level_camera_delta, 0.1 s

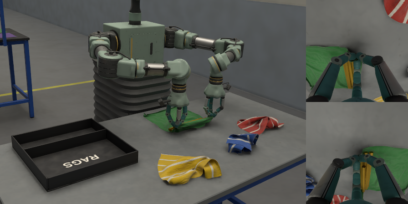R 123 605 1402, 0 100 0, -11 0 99, 0, tips 0 -3 146, 7 9 147, -7 2 142. L 298 605 1537, 0 100 0, 92 0 -40, 1, tips 0 6 147, 5 -8 147, -9 -5 141. Base. Camera 655, 1 34 94, 100 -4 0

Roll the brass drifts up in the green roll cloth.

R494497508500500500525t500524483i471478475m521489484 L495498508500500500523t500474482i470522472m520511486 B500500500
